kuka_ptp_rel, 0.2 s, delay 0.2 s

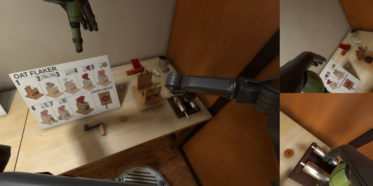R joints 78 28 -102 93 -128 99 -45, 504 -190 871, 0 0 -100, 41 -91 0, 50, tips 15 14 124, 24 79 125, 6 80 125, -10 40 66, -22 39 60. L joints 97 43 -50 116 78 -115 62, 425 185 1251, 0 0 -100, -100 0 0, 96, tips 15 12 123, 21 -106 124, 4 -106 125, -13 -107 122, -28 -104 102. Torso joints 462. Base. Head 5 52. Camera 99 7 1424, 61 5 -79, 9 -100 0

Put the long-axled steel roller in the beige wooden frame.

R: PTP_REL {A1 -1.31, A2 -0.62, A3 -0.70, A4 -1.37, A5 -0.96, A6 -1.30, A7 0.46}
